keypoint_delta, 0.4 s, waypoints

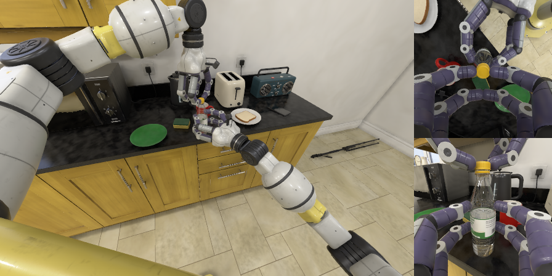R -28 442 667, -67 0 74, 74 0 67, 51, tips 30 -38 234, 29 38 234, -29 38 234, -29 -38 234. L -54 340 680, 0 100 0, -45 0 -89, 25, tips 29 25 210, 29 -26 210, -29 -10 209, -29 10 209. Camera 1449, 0 66 76, 100 0 0

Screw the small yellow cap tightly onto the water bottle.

R501504501509501507486501488t500521493i500472491m500472491r500528491 L502501505502500514497500483t500487494i500520491m500516491r500484491
